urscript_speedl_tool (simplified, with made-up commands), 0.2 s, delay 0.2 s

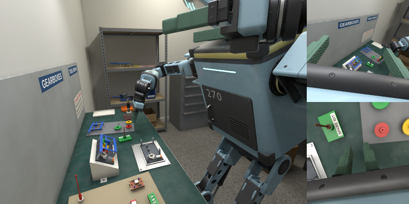R -128 373 832, -29 95 -9, -26 1 96, 22. L 64 -39 305, -79 7 61, 61 6 79, 110. Base. Camera 460, -1 30 95, 100 2 0

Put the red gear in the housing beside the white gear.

right: speedl(in_tool([0.013, 0.091, 0.040, 0.03, 0.02, -0.05]), a=5)
right: rq_move(203)
left: speedl(in_tool([0.000, 0.000, 0.000, 0.00, 0.00, 0.00]), a=5)
left: rq_move(0)
set_base([0.000, 0.000, 0.00])
